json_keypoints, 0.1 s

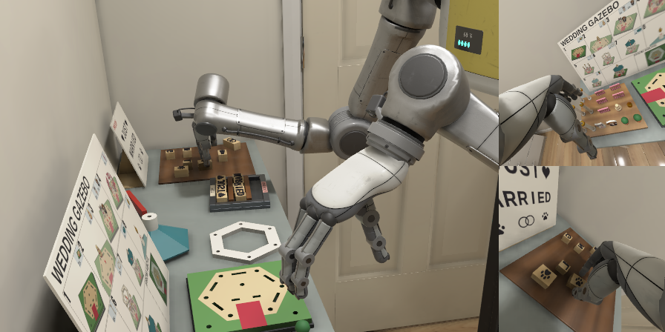R 432 -623 35, -1 0 -100, -17 -98 0, 15, tips 15 29 134, 16 73 136, 7 47 80, -11 43 71. L 552 200 218, 0 0 -100, -100 0 0, 104, tips 9 10 133, 25 -112 135, 6 -113 135, -11 -113 131. Base. Camera 866 688 596, -36 -84 -39, -91 41 -5
{"right": {"points": [433.0, -623.1, 154.5, 435.2, -606.1, 34.5, 429.1, -640.4, 34.6], "thumb": [14.9, 28.7, 134.5], "index": [16.3, 73.0, 135.7], "middle": [6.6, 46.5, 80.1], "ring": [-10.7, 43.1, 71.4]}, "left": {"points": [552.0, 199.7, 337.8, 489.8, 199.6, 218.0, 613.5, 199.6, 217.7], "thumb": [8.8, 9.9, 133.1], "index": [24.9, -112.4, 134.9], "middle": [6.5, -112.6, 135.3], "ring": [-11.3, -113.2, 131.3]}, "base": [0.0, 0.0, 0.000]}

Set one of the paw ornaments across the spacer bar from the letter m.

{"right": {"points": [432.9, -623.1, 152.8, 434.7, -610.0, 32.8, 430.0, -636.8, 32.8], "thumb": [15.7, 33.2, 134.5], "index": [16.5, 66.8, 135.7], "middle": [6.3, 47.3, 79.5], "ring": [-10.6, 43.2, 70.7]}, "left": {"points": [552.0, 199.6, 337.8, 490.0, 199.5, 217.9, 613.7, 199.5, 217.7]}}
